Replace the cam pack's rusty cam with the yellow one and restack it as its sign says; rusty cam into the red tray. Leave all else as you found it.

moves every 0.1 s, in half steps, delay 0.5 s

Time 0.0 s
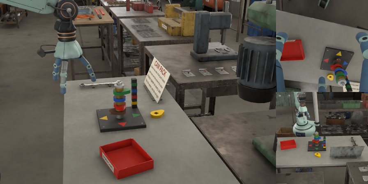C522 R436596514499600500511500599142t500418647i571541647m429541647e362512474

hold
B501502502
B505506506
B510512511
B516518517
B520524522
B524528526
B526532529
B528534532
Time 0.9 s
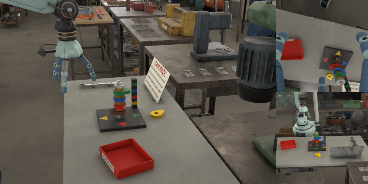C522 R436595516499600500510500599142t500418647i571541647m429541647e363512475

B530536534
B530537534
B529536534
B528534533
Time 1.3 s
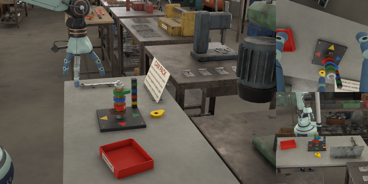C522 R444596531499600500503500600142t500418647i571541647m429541647e372512484

B527532530
B524528526
B520524522
B515519518
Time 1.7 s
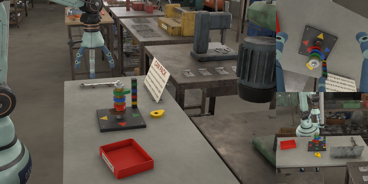C522 R452596554499600500493500600142t500418647i571541647m429541647e386512499

B511513512
B506507507
hold
hold
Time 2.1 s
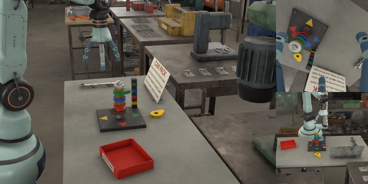C522 R458596574499600500484500599142t500418647i571541647m429541647e396512514

hold
hold
hold
Rt500502500i495497501m505497501
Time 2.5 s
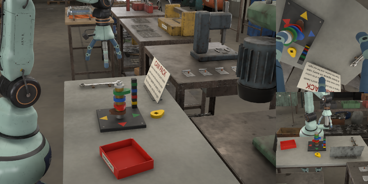C522 R459596582499600500481500598142t500418647i571541647m429541647e401512521

Rt500519506i480488506m520488506
Rt500524506i478487506m522487506
Rt500522505i478487504m522487504
Rt500513501i477487501m523487501
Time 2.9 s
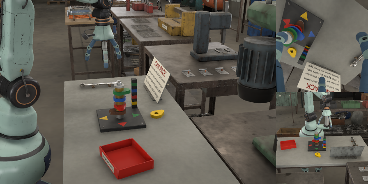C522 R459596582499600500481500598142t500418647i571541647m429541647e401512521

Rt500509499i478487499m522487499
Rt500508499i479488497m521488497
Rt500511498i484491496m516491496
Rt500513497i488493496m512493496
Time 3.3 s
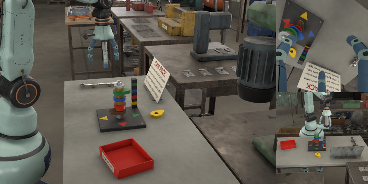C522 R459596582499600500481500598108t500437652i553530652m447530652e401512521

Rt500513495i493496496m507496496
Rt500510496
Ri498499499m502499499
R499500502
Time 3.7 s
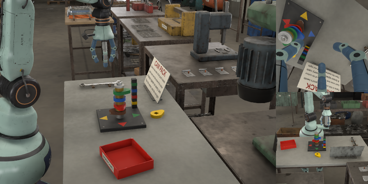C522 R459596582499600500481500598060t500450652i528516651m472516651e401512521

R498506511
R496514523
R493528544498500499500
R490540566
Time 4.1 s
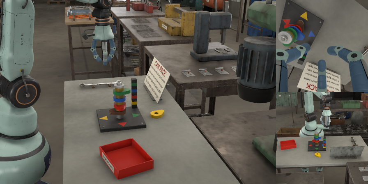C522 R459596582499600500481500598036t500465647i519511647m481511647e401512521

R488548581496500500500
R487552590
R485554593498500499500
R485554590498500499500
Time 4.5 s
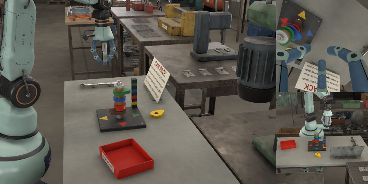C522 R458598585499600500481500598035t500466647i518510647m482510647e402512523

R485554590498500499500
R485554590498500499500
R485554590498500499500
R484556592497500498500
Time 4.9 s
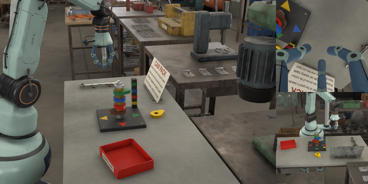C522 R455608603500600496481504598035t500466647i518510647m482510647e411515535

R485554590
R486554591498500499500
R487554590498500499500
R486554589498500499500
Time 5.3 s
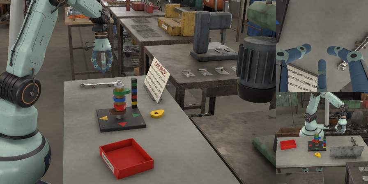C522 R452620622501600493481507598035t500466647i518510647m482510647e418521552

R487548583498500499500
R488544572498500499500
R492532551
R494520531
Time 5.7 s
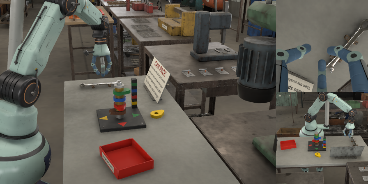C522 R449632642501600490481510598035t500466647i518510647m482510647e421533571

R497506512
R500502504500500500500
hold
hold
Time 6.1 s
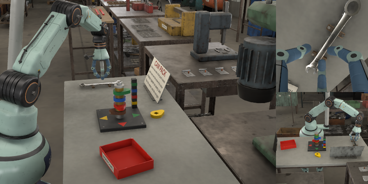C522 R446642659502599488482512598035t500466647i518510647m482510647e422548588

R502510497500498500500
R500520496
R499528497500498500500
R501530498
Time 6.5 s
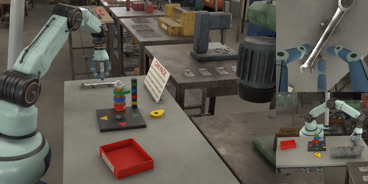C522 R446644662502599488482512598035t500466647i518510647m482510647e421552591

R502526497
R501516494
R500506496
hold
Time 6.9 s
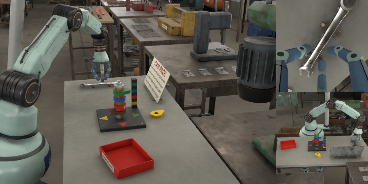C522 R446646661502599488481512597035t500466647i518510647m482510647e421552591

hold
R500500500t500506503
hold
Rt500506503
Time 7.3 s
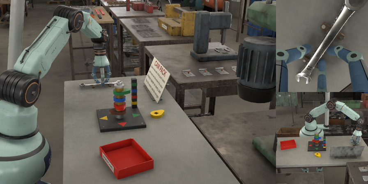C522 R446651660502599488480512597035t500466647i518510647m482510647e422554592

Rt500509501
Rt500511500
Rt500512498
Rt500514497
Rt500516494i500499499m500499499
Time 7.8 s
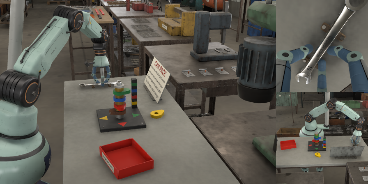C522 R446651660502599488480512597031t500471649i518510647m482510647e422553592

Rt500517494i500497499m500497499
Rt500519491i500493498m500493498
Rt500520490i500489498m500489498
Rt500521489i499488497m502488497
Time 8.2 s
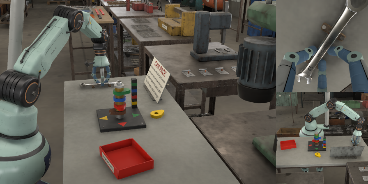C522 R446651660502599488480512597027t500479650i518512647m482512647e422553592

Rt500521488i497487497m503487497
R500494500
R500484500
R500468500
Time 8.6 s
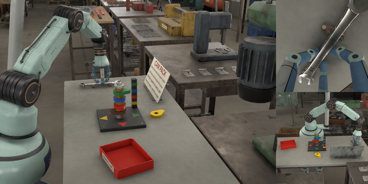C522 R446651660502599488480512597026t500484649i518515647m482515647e422553592

R500458500
R500460500
R500472500
R500484500
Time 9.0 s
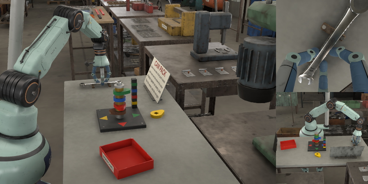C522 R446650660502599488480512597025t500485648i518515647m482515647e422553592

hold
hold
hold
R502494489500506500500
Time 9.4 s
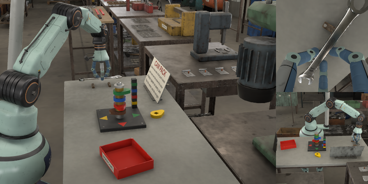C522 R446643660502599488480512597025t500485648i518515647m482515647e421550590

R503488474500514500500
R506476450503526499500
R509464429503538499500
R512456412503548499500
R512454403503552502500
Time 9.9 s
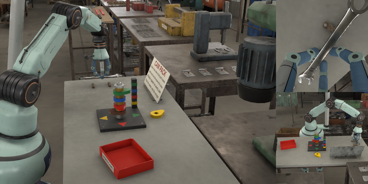C522 R446642660502599488480512597025t500485648i518515647m482515647e421550590

R512452399503554502500
R512450396503554499500
R511450398501554498500
R512450399500556500500
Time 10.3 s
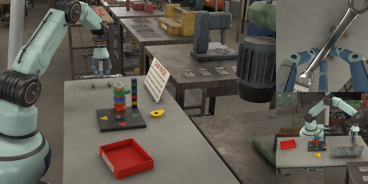C522 R447637650500599489499511599025t500485648i518515647m482515647e422541581

R514450400501556498500
R512450399501554498500
R511452400501554498500
R514456404501552498500
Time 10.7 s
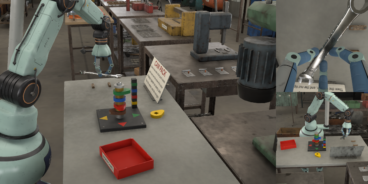C522 R450627629497600493538508592025t500485648i518515647m482515647e421527562

R520470417501538498500
R525486433500522500500
R526500455497510501500
R522504474
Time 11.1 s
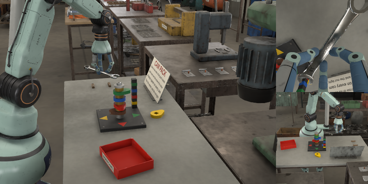C522 R452617607496600496571506570025t500485648i518515647m482515647e415517542

R511504488498500499500
hold
hold
R500498500
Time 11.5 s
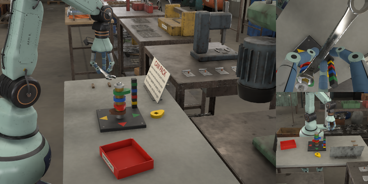C522 R456610589496600499589504546025t500485648i518515647m482515647e407513529

hold
R504500493
R507502488
R510502487500498500500
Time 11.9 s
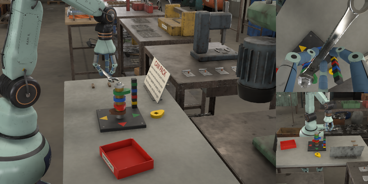C522 R459611585496600498589505545025t500485648i518515647m482515647e407513528

R511504488
R512504486
R511504485
R511502485
